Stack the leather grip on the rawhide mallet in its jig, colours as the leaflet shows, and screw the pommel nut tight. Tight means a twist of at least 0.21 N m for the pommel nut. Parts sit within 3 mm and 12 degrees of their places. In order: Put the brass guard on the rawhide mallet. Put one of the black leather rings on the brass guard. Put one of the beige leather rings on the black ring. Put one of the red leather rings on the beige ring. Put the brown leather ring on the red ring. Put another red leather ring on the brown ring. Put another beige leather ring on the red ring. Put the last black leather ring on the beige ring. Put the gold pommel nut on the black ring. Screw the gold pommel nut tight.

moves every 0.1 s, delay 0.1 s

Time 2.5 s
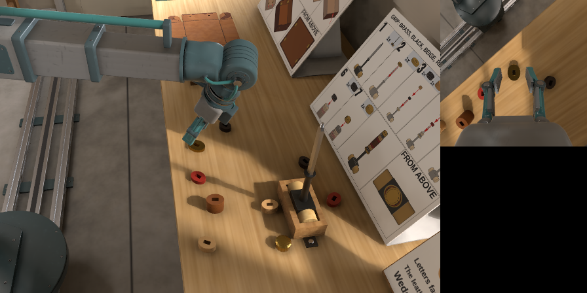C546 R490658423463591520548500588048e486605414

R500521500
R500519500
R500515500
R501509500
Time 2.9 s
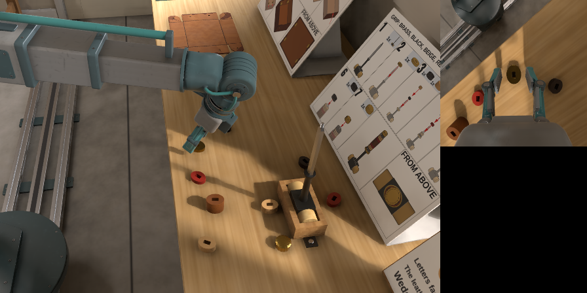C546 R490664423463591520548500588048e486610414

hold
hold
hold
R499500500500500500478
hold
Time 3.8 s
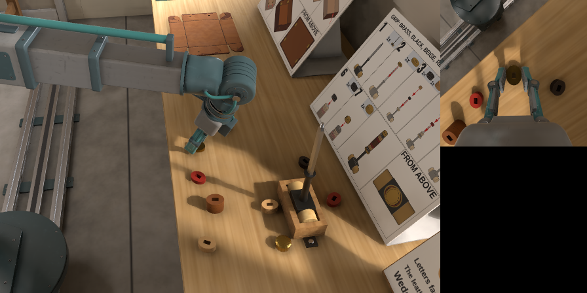C546 R490666423463591520548500588032e486612414

R501498499
R501489499500500500493
R504476497500501500500
R511460491500504500500
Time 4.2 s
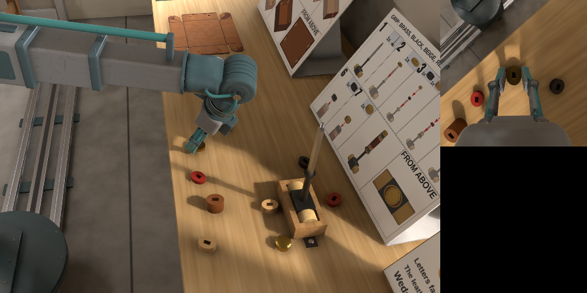C546 R490664423463591520548500588031e486611414

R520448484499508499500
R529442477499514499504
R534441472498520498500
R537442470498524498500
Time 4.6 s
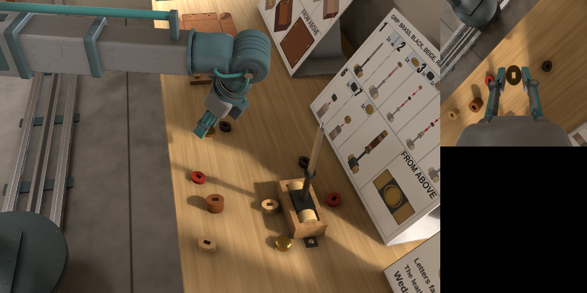C546 R497646417467591523557500582031e490597409

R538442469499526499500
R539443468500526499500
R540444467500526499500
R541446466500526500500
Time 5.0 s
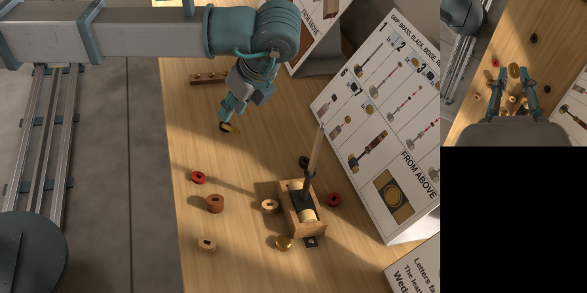C546 R509629408475592530577500564025e498579395

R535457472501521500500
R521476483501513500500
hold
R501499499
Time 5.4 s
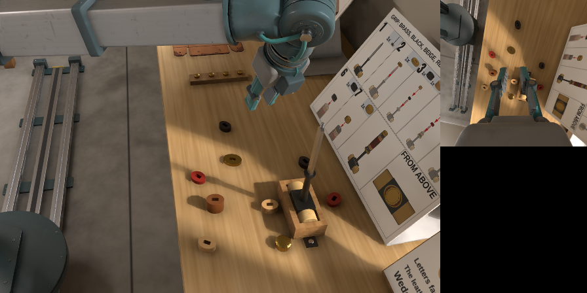C546 R521613397484592536591500542025e506565383

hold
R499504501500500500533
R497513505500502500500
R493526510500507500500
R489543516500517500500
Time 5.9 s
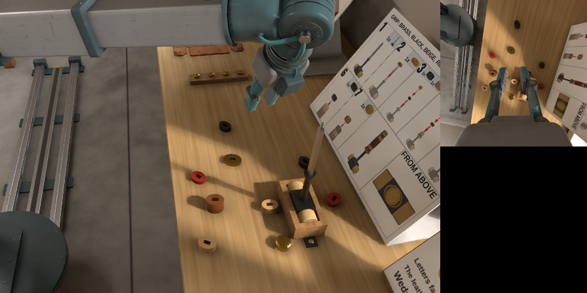C546 R520614398485592536591500541031e505566383

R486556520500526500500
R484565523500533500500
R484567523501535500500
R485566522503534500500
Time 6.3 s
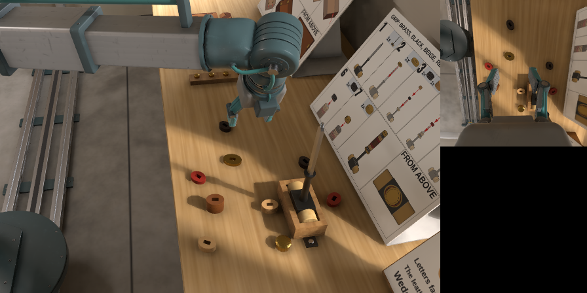C546 R516632404494592539599500516058e496582388

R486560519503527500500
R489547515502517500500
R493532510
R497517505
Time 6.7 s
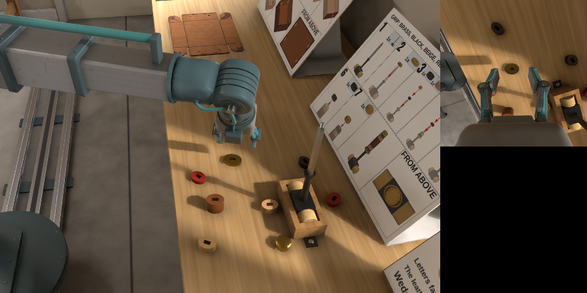C546 R512653411507591541598500482058e483601393

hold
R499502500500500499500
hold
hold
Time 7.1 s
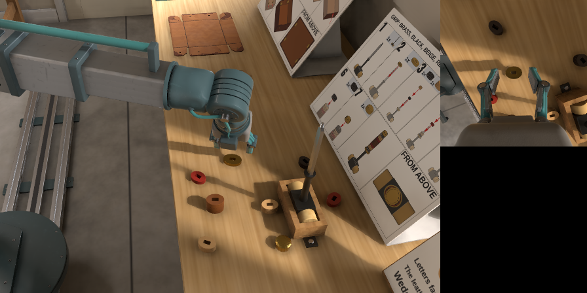C546 R511657412508591541598500480058e482605394

hold
R500506500
R500513500500499500500
R500519500
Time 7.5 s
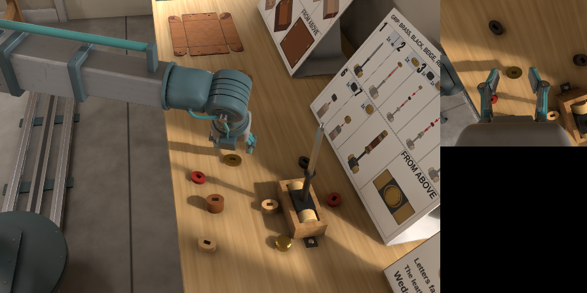C546 R511657412509591541598500480058e481605394

R500521500
R500518500
R500513500
R500507500
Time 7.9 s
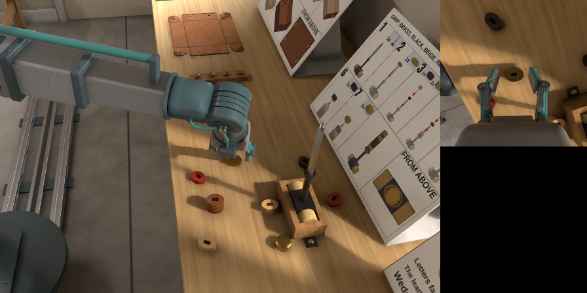C546 R511663412508591541598500481058e481611394

R500503500
hold
hold
R500500500500500500478
hold
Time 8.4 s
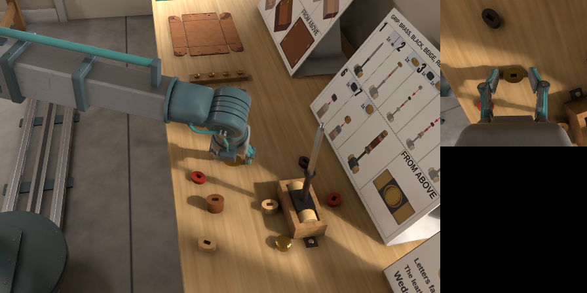C546 R511666412509591541598500480058e482612394

hold
hold
hold
hold
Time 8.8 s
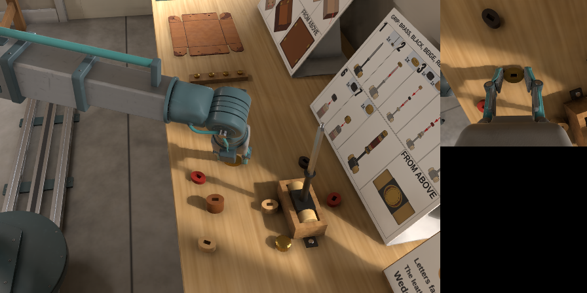C546 R511666412509591541598500480041e481612394

R500498500
R501489499500501500493
R502477498500503501504
R506459494498511502500
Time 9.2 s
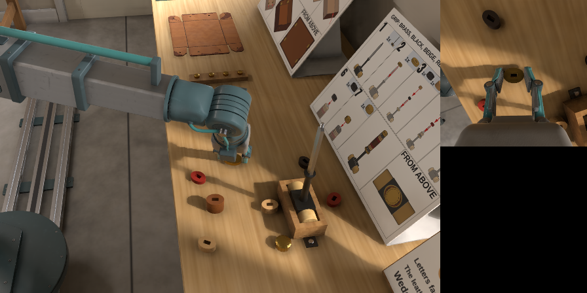C546 R511665412509591541598500480041e482611394

R511444489496520502500
R517435483495530502500
R521433480495536502500
R523433477496540501500
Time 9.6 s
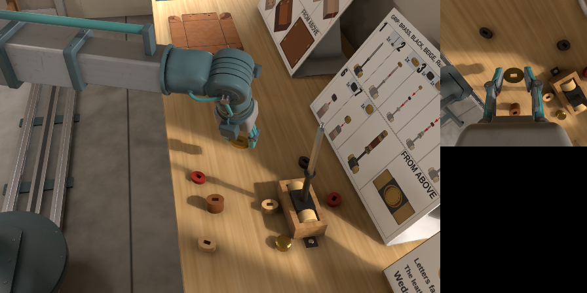C546 R515645408516593534590501456041e481596394

R524434476497541500500
R526435475499542498500
R528436473500541497500
R532440469502540495500
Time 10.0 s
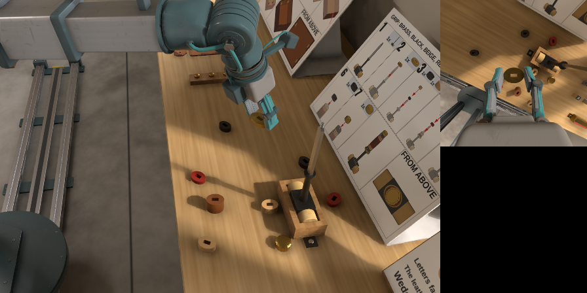C546 R522625401527594522563499423041e482576394

R536446464502538494500
R541457459502529495500
R544470457502519497500
R539484462501510498500
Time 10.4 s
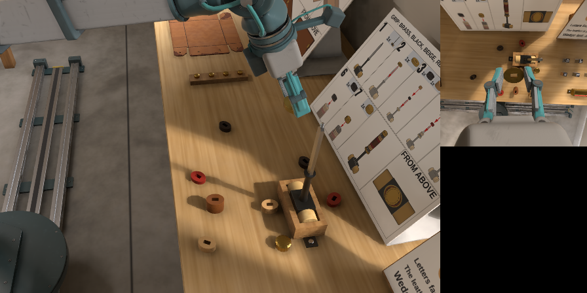C546 R536604387540591508521499402041e488560389

R529494471
R516499484
hold
hold
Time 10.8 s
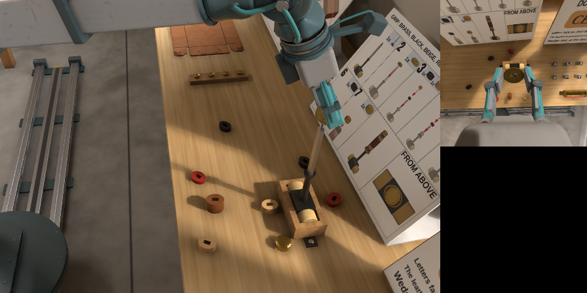C546 R545602377542591506515500401041e498556381

hold
hold
R498504500
R496508500
R496511500
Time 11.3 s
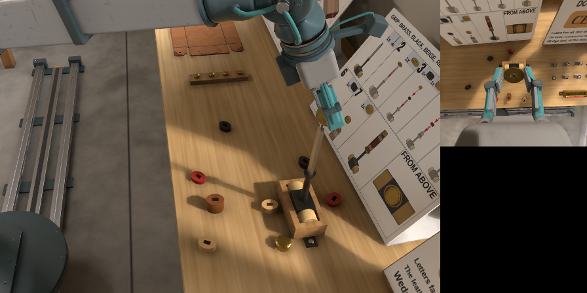C546 R545603377542591506515499401041e498557380

R498512500
R500513500
R500516500
R500524500
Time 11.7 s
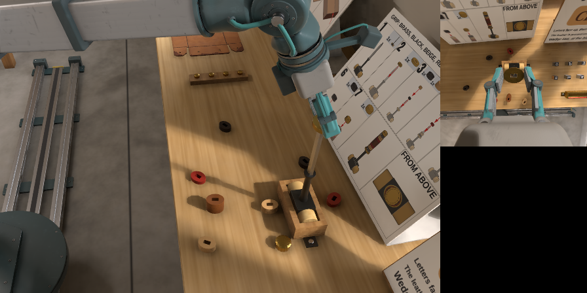C546 R544607377542591506515499401041e497561380

R500533500
R500540500
R500542500
R500543500
